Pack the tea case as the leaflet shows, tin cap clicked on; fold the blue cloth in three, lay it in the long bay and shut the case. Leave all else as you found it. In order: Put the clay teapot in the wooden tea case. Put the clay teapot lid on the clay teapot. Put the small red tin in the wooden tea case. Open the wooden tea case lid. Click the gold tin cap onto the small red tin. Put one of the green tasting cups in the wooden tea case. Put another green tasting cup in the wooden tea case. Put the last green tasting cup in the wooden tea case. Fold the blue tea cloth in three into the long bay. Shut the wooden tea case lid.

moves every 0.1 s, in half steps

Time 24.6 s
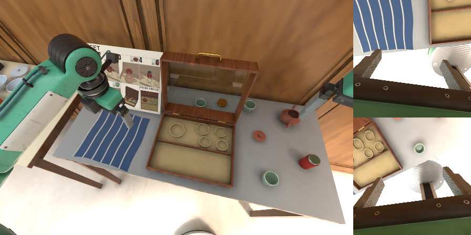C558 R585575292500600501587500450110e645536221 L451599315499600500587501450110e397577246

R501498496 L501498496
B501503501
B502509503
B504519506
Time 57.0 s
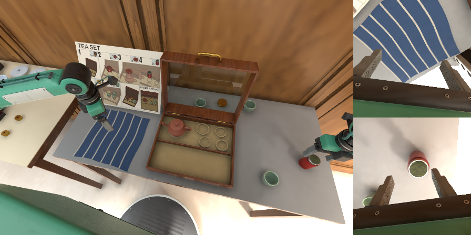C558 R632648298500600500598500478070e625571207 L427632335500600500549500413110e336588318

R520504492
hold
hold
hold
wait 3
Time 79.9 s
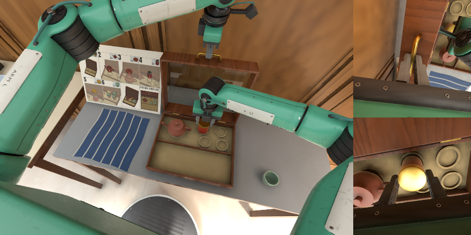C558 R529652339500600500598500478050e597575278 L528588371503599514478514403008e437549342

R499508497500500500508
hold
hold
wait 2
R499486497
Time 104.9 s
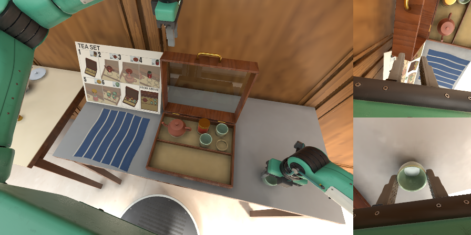C558 R590663282500600500592500461053e625575202 L497571368503599514479514403028e407542345

R495478503500502500500
R486460510500506500500e501488517
R471444524501510498500
R452436543501516498500
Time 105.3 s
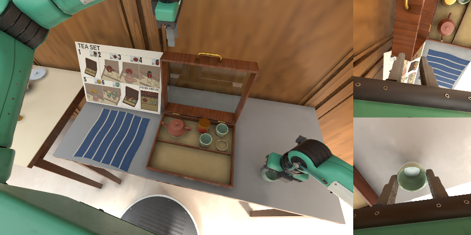C558 R587655286501600500590500457053e625572204 L497571368503599514479514403028e407542345

R436442557498522499500
R426454568498528499500
R421470572500530500500
R418482574500530500500e480492616
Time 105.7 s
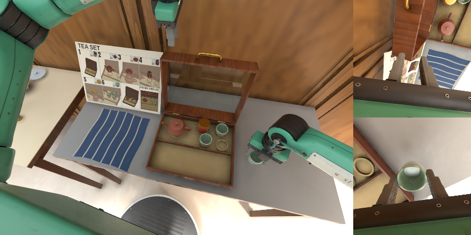C558 R572647300501600500580499439053e624571223 L497571368503599514479514403028e407542345

R416492575500530500500e472492619
R416496573500530500500e465496617
R419498570500528500500
R433496562502524501500
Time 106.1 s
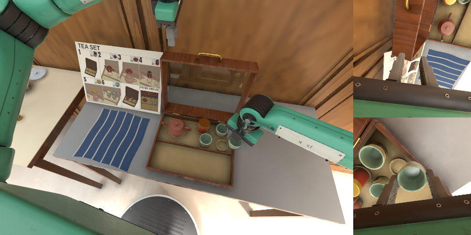C558 R555646316501600499565499424053e618570247 L497571368503599514479514403028e407542345

R452498543502518501500
R471498522502510501500
hold
R497498501
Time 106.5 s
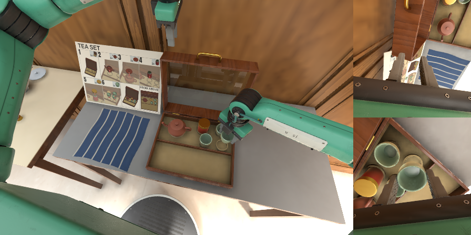C558 R550646320500600500560500420053e614571255 L497571368503599514479514403028e407542345

hold
hold
hold
R497504497
R494514494
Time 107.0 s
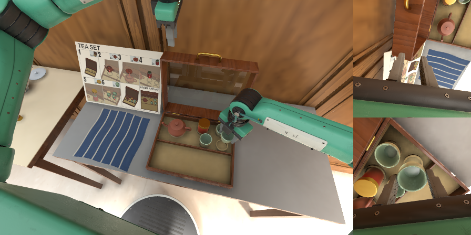C558 R550647320500600500560500420053e614571255 L497571368503599514479514403028e407542345

R491528490
R491540490
R492544491
R494540494
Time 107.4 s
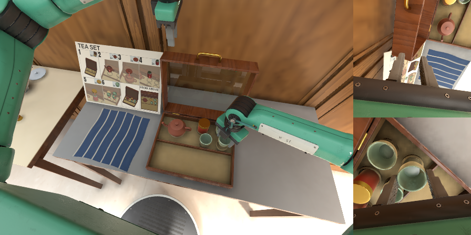C558 R549654319500600500561500420053e613575256 L497571368503599514479514403028e407542345

R495532496
R496522499e495506509
R499514497
R499506497500500500510
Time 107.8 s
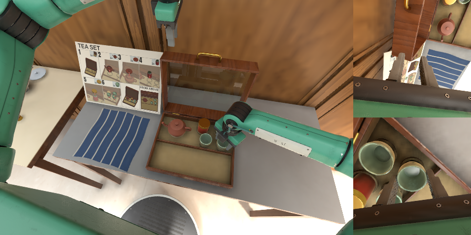C558 R548660319500600500561500420053e612577257 L497571368503599514479514403028e407542345

R499502497500500500506
R498500499
hold
hold
hold
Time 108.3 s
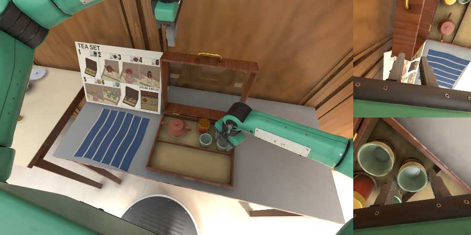C558 R548661319500600500561500420059e612577257 L497571368503599514479514403028e407542345

R499484497 L485508493
R494470498500502500500 L470520488
R484448499500506500500 L445536481499502497500
R466436499500508500495 L425548477495502496503
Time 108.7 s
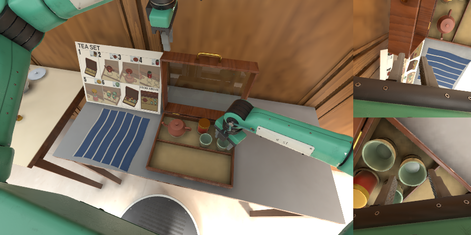C558 R547655319500600500559500419059e612575257 L491576366504599514478514403028e400545345

R439438498497514501500 L412556472495502496500
R415450496497522503497 L408562471494502498500e404540491
R398464497497528503500 L407562470494502498500
R391476497497530503496 L409562469492502497500
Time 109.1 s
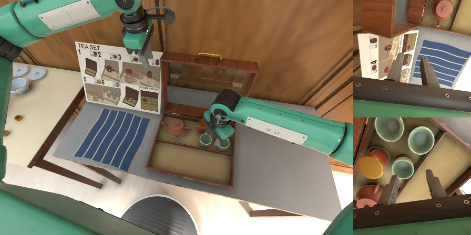C558 R532644319498600499547500412050e607571266 L473588361506599511477512403031e380554344

R386484495497530503500e440498572 L410562467494502498500
R386488495499530504496 L409562469495502496500
R387490496498530506500 L411560470495502496500
R387494496498530506497 L412560468494502498503e409532452
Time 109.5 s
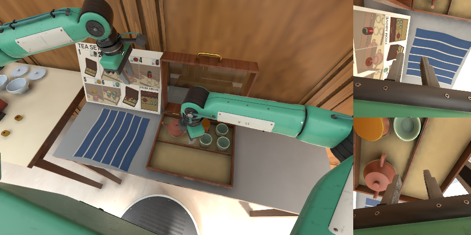C558 R508642319495600498527499404042e594572281 L454601356509599507476509403031e359563337

R387498498500532506500 L412562468494502498500
R387502498500532506500 L411562470494500498500
R389504496500530506500 L413560470495500496500
R389508496501530504496 L414560469495502496500
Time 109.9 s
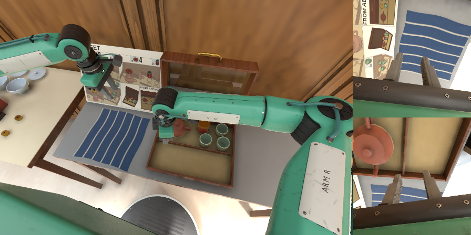C558 R484642319490600499504499400039e578575293 L435615350511599504476506403034e341570324

R389512496501530504500 L412560468
R389514496502530507500 L411560470496502499500
R395516498502528507500e411520533 L414560469494502498500
R404518497503526505500 L414562469494502498500
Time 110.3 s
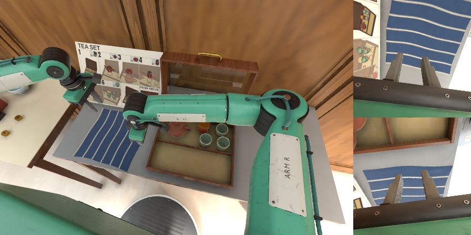C558 R461646319487599501483499401035e559579302 L416628344512599500474503403034e325573307

R427514498501520503500 L413560470497502497500
R453510497501514503500 L413560470497502497500
R479504499 L417558470497502497500
R494500498501502503500 L425554472496500499500
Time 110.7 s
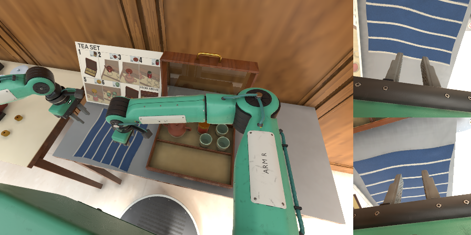C558 R449648319486599504472500404035e549582305 L398641339515599497473501404034e315572288

L442540478496500499500
L460524487
L481512494
L495502496
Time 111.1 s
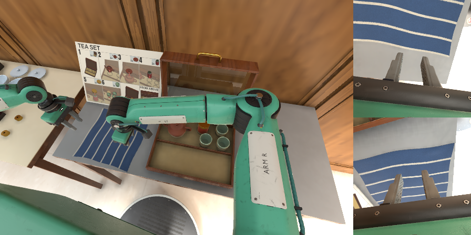C558 R449648319485599504472500404035e549582305 L389647336515599495473500404034e312571280

hold
hold
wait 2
R503498497 L505498497
L505496497
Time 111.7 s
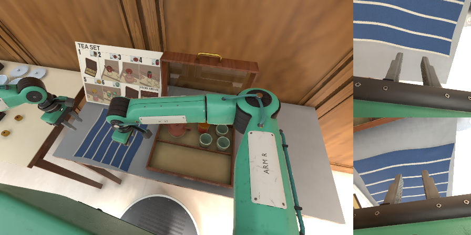C558 R449648319485599504472499404035e549582305 L389647336515599495473500404034e312571281

R503498497
hold
hold
R500508494 L502508494
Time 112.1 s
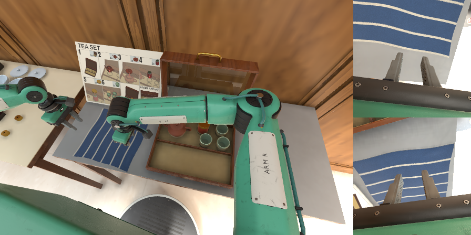C558 R449648319485599504472500404035e549582305 L389647336515599495473500404034e312571281

R499518491 L501518490
R496534488 L503534484
R492546485 L503546478
R491556482 L505554474
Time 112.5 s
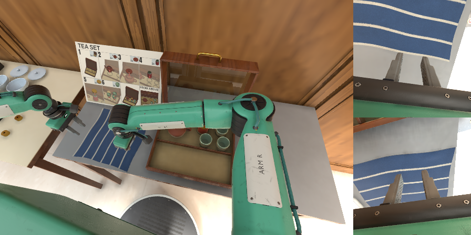C558 R448656317485599504472499404035e548586305 L390656333515599495473499404034e312571281

R491558482 L504556476
R492554485 L503552478
R496544488502500501500 L501544484
R499534491 L501534490
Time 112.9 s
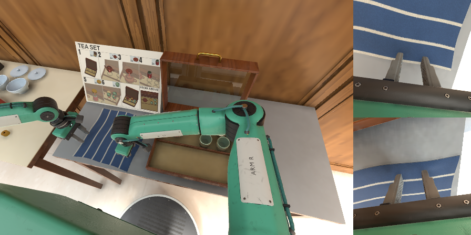C558 R447667314485599504472500404035e546592304 L390666329515599495472499404034e313572283

R500526494 L502526494
R499518497 L501516496
R501510498 L501510496
hold
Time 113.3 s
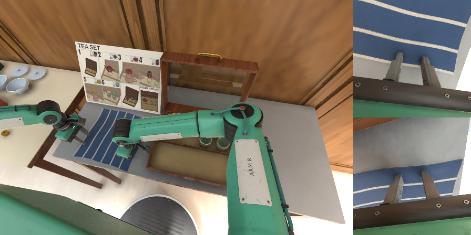C558 R446670314485599505472501404035e545594304 L390670329515599496473500404034e313573285

hold
R503506503498500499490 L501502503500500500492
R504504506498500499490 L502502507500502500490
R505504510500500500490 L504502508500502500490
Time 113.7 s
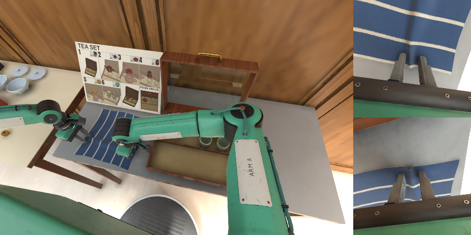C558 R447670315485599504472500404022e545594304 L390670330515599496472500404016e314574285

R505504510500500500490 L505502510500500500490
R505504510500500500490 L503502510500498500493
R506504508500500500492 L503502510500500500493
R505504510500500500494 L503502510
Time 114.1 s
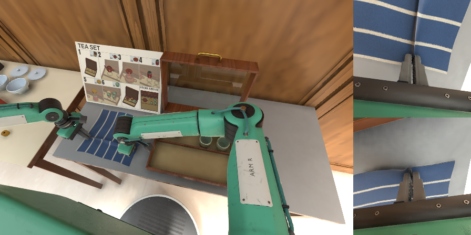C558 R447670317485599504473500404003e545594304 L391670332515599496472500404004e314574287

R505504510 L503502510500500500495
hold
hold
hold
R503492499 L501492498
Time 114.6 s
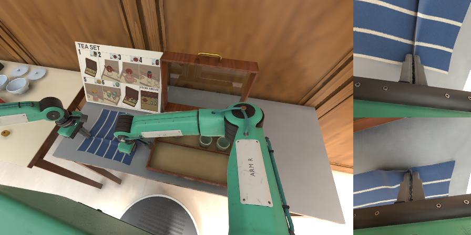C558 R447670318485599504473500404003e545594304 L391670333515599496472500404002e315575288

R503480499 L499480496
R501456498 L500456494
R503438499 L501438492
R504428506 L503428503
